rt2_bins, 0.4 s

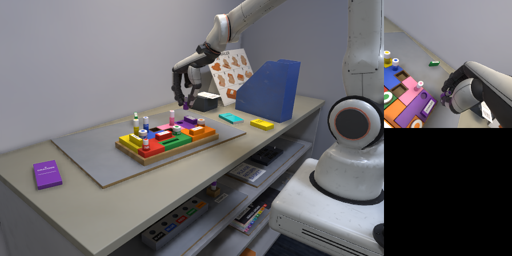R 622 -81 862, 1 -1 -100, 100 -3 1, 11, tips 22 49 176, 34 80 178, 8 82 178, -15 61 80, -31 59 72. Base. Camera 13 748 1158, 53 -76 -36, -81 -58 3

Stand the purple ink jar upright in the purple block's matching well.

0 120 156 127 127 124 95 255 128 128 128 128 128 128 128 128 128 128 128 128 128 128 128 128 128 128
